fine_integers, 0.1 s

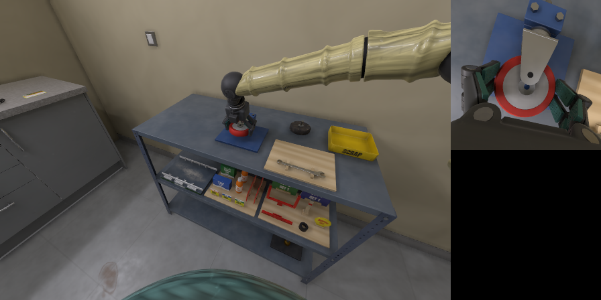R 748 147 73, 38 -5 -92, -14 -99 0, 98. Camera 131 25 468, 73 23 -64, 30 -96 0
74763,14711,7315,30470,-2223,6104,9780

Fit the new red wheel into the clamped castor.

75883,14569,7385,30474,-2224,6106,8793
